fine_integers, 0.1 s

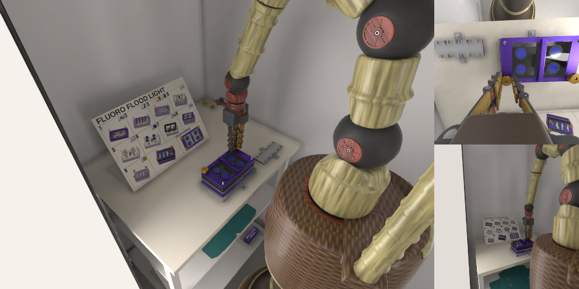R 399 -230 97, -1 0 -100, 33 94 0, 23. Base. Camera 166 514 775, 29 -70 -66, -93 -38 0
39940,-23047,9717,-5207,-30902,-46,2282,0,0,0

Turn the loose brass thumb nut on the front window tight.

40050,-23136,9950,-5231,-30916,-45,3300,5,-4,-1
